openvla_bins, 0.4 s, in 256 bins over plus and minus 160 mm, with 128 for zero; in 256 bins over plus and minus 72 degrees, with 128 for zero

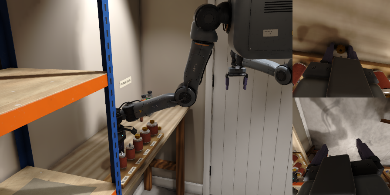R 548 -62 1643, 4 96 28, 99 -1 -11, 94. L -139 292 1375, 4 96 28, 35 -27 89, 45. Base. Camera 668, -4 -96 -27

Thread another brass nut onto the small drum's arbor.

128 128 128 128 128 128 255 128 128 128 128 128 128 38 128 128 128
